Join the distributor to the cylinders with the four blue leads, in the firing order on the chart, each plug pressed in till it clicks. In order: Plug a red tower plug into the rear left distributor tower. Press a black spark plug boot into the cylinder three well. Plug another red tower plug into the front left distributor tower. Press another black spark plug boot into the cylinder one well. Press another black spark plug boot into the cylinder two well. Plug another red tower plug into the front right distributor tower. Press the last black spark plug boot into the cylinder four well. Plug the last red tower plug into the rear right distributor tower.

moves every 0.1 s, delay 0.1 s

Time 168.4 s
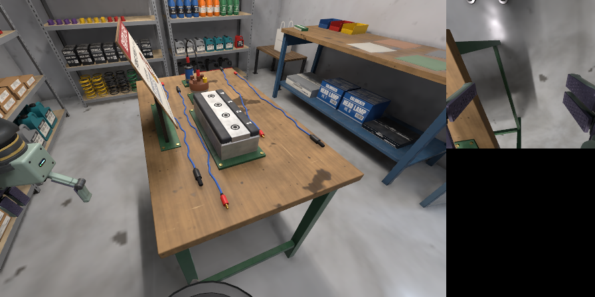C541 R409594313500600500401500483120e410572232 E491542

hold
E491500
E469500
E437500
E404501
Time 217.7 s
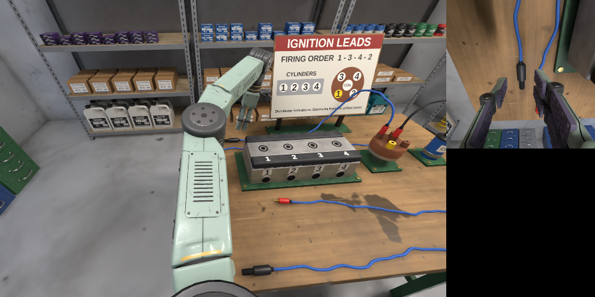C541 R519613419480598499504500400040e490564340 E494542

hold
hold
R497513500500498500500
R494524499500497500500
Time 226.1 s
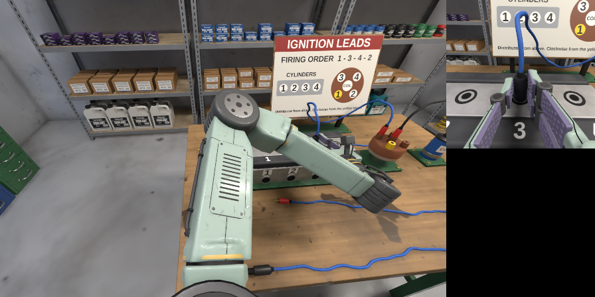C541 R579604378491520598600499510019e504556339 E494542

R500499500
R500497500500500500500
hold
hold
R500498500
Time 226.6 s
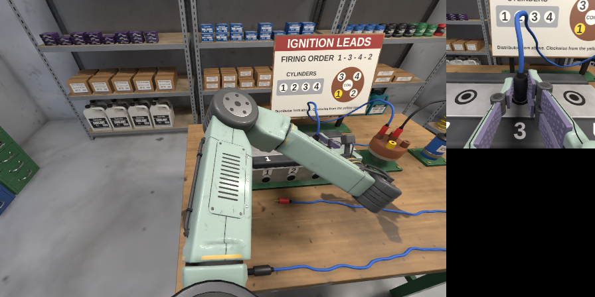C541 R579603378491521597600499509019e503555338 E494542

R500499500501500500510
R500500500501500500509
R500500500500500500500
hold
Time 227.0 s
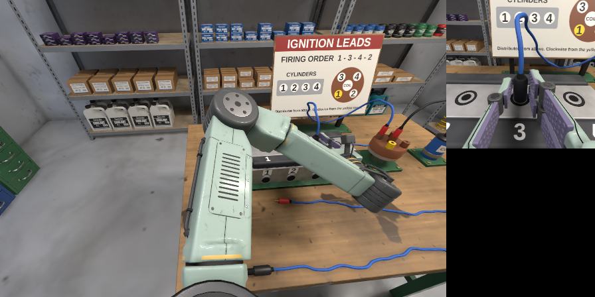C541 R579603378491520598600499509028e504555338 E494542

R500500498
R501498487
R500494477499501500512
R492486480493506500500e478483495
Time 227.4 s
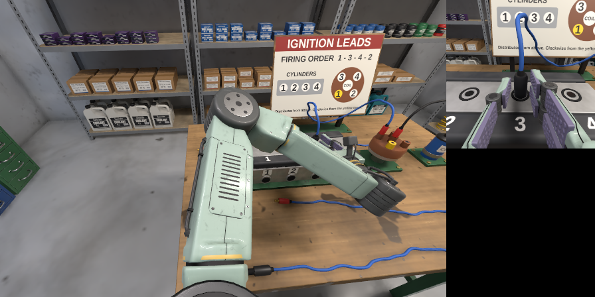C541 R579602374491521597600499509028e504555338 E494542

R482478490485512501500
R474476501480516501500e422487487
R471479508479517502500e414508486
R472483511481516502500e424524487
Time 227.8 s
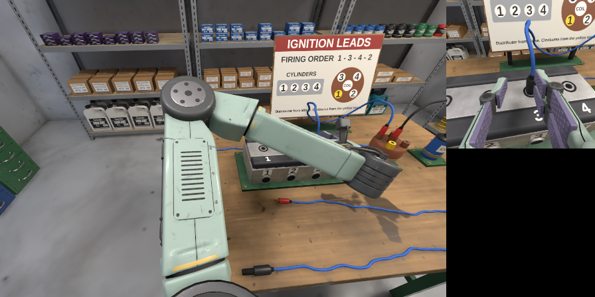C541 R571594371508542590600501491040e484548335 E494542

R473485509482516503500e438525485
R474489506484515504500e452517483
R475493503486513504500
R474496501486513505500
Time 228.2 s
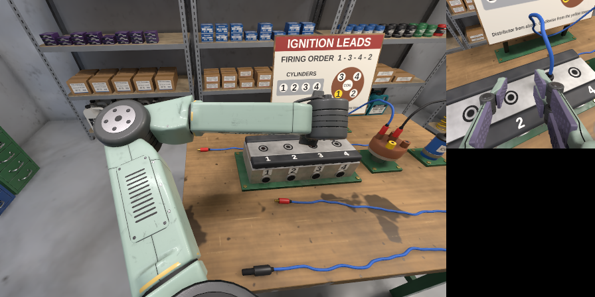C541 R559588374524565572595501468040e457557328 E494542

R473500499486514506500
R469503501486514507500e476505484
R466505503486515508500e480503485
R463507506486516509500
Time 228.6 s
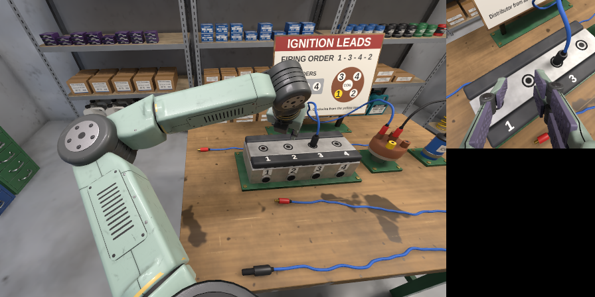C541 R547588374530581551586501449040e444560321 E494542

R460509510487516509500
R457511515488517510500
R456512518489518511500
R456513521490518512500
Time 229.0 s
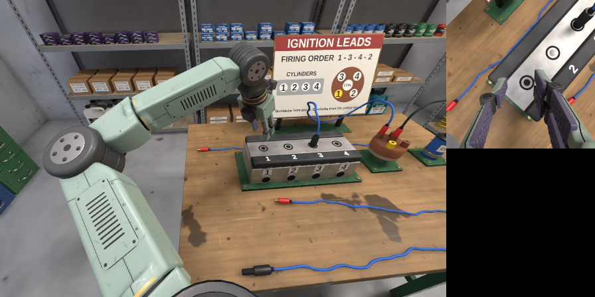C541 R529592379528592527570500429040e439563317 E494542

R456515523491519513500
R456516525492520515500
R457517526492521517500
R459518526493522518500e522488514
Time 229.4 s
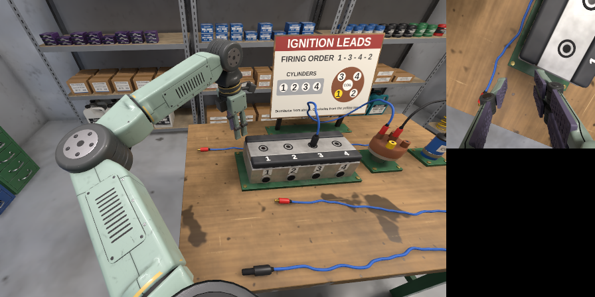C541 R509598389514599507546499411040e442564320 E494542

R462519526495522519500e523484512
R464521525497521519500e521490512
R469522523498520518500
R478521516499514513500
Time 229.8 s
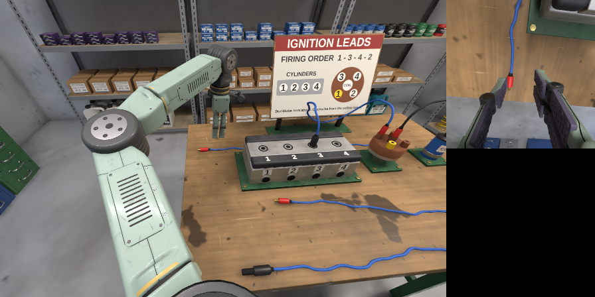C541 R493607400489599498515499401040e451560325 E494542

R487517509501508508500
R494510504
hold
R500500501
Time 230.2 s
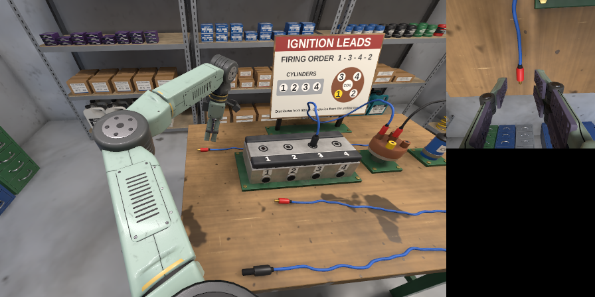C541 R488614403480598499505500400040e453562327 E494542

hold
hold
hold
R497511500
R494523500
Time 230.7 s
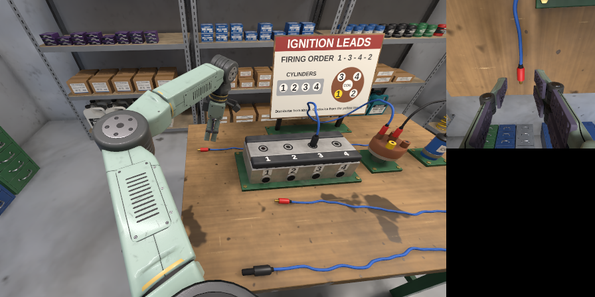C541 R488614404480598500505501400040e453562327 E494542

R493529500499499500500
R493528500
R494523500500499500500
R496516499
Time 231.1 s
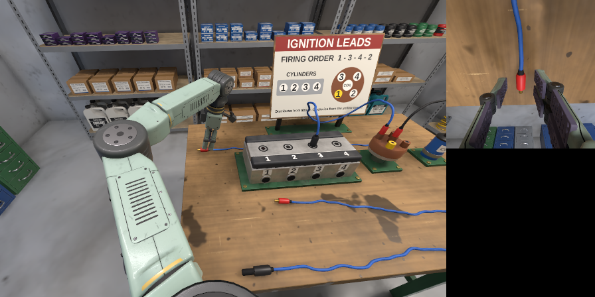C541 R485626403479598498506500400040e451567327 E494542

R497513499
R497512500
R498508500
hold
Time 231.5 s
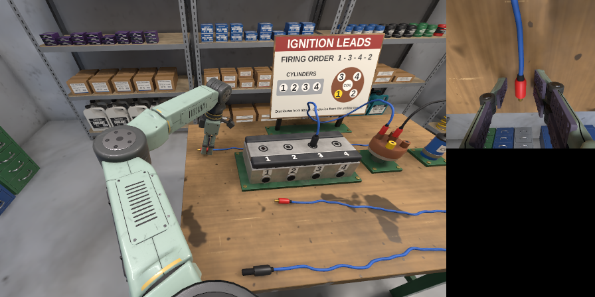C541 R484632403479598498506500400040e450570327 E494542

hold
R501499500500500500460
hold
R500500500
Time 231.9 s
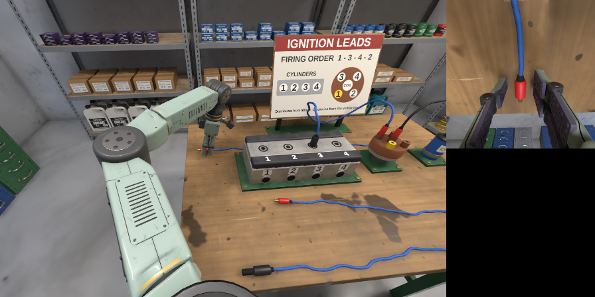C541 R484632403479598499506500400037e449570327 E494542

hold
hold
hold
hold
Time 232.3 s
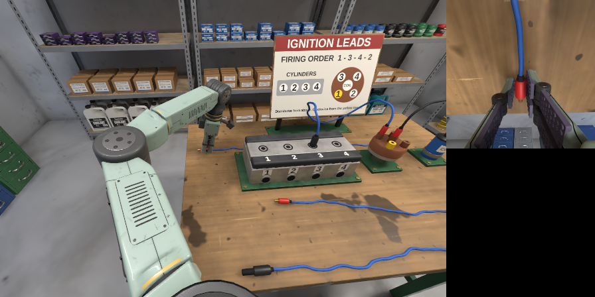C541 R484632403479598499506500400016e449570327 E494542

hold
hold
hold
R499487500
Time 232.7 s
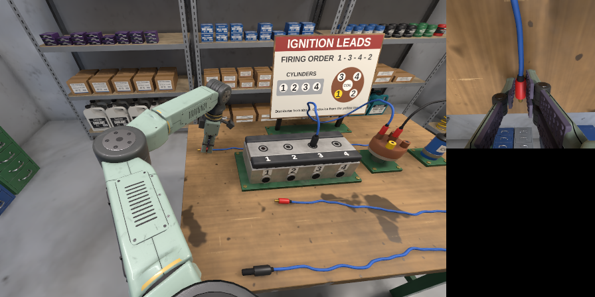C541 R484632403479598499506500400015e449570327 E494542

R498472500500499499500
R491460497501497496500
R484456494501494493500
R477454491501490490500
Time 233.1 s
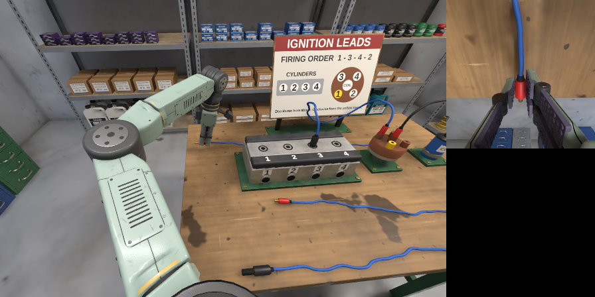C541 R481619402483599499509501400015e448566325 E494542

R474456489501486487500
R473456487503484485500
R475456486504483484500
R478457485505482485500
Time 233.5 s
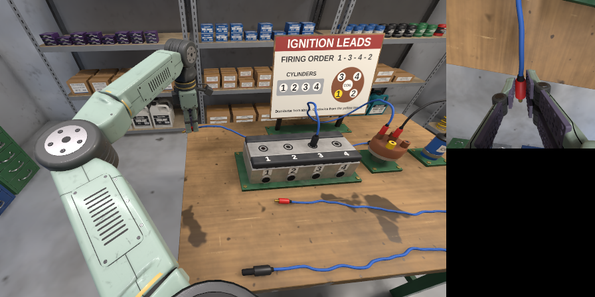C541 R470599397503600502530501405015e439559315 E494542

R481457486506481485500
R483455486507482486500
R485455486508482487500
R486453485509481487500
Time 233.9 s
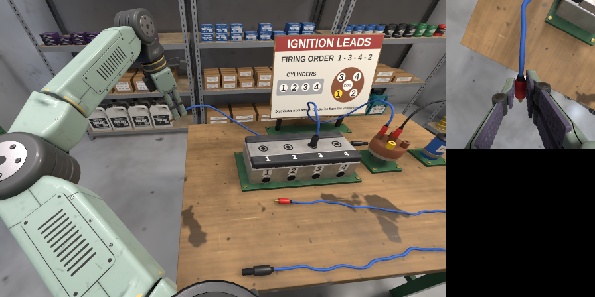C541 R462580391522596516555501417015e428556302 E494542

R487453485510482488500
R488453484510483489500
R488451482511483489500
R490452480511484490500
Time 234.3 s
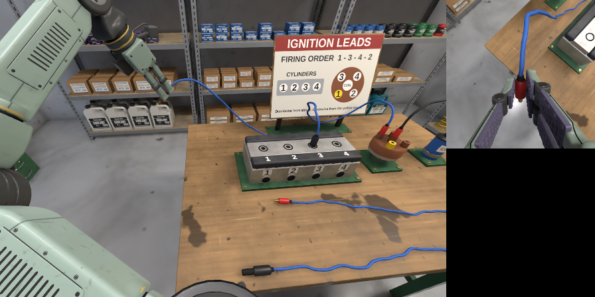C541 R456559384531587537576501435015e421552287 E494542

R490452478512485492500
R491453476512487493500
R491454474511488493500e494497469
R492455472511489494500
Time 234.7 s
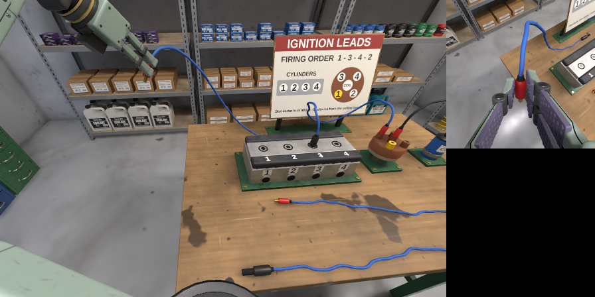C541 R452538374530575559589501454015e417549271 E494542

R493457471511491495500
R493458469510493495500
R494459466509495496500
R495462463509497497500
